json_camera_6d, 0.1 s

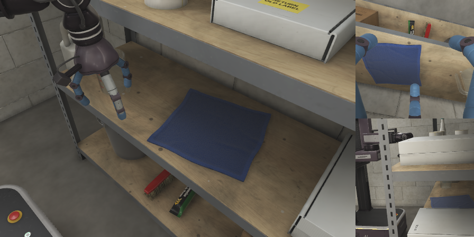R -153 -47 634, 12 71 69, -49 -56 66, 108, tips 0 -65 147, 52 31 147, -52 31 147. Camera 1176, 1 -74 -67
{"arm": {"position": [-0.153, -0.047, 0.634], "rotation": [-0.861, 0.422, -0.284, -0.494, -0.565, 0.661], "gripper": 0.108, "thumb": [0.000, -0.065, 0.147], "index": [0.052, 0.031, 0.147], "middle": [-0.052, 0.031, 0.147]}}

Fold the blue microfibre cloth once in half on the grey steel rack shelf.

{"arm": {"position": [-0.138, -0.055, 0.634], "rotation": [-0.943, 0.333, -0.011, -0.242, -0.662, 0.709], "gripper": 0.091, "thumb": [0.000, -0.057, 0.147], "index": [0.042, 0.024, 0.147], "middle": [-0.042, 0.024, 0.147]}}
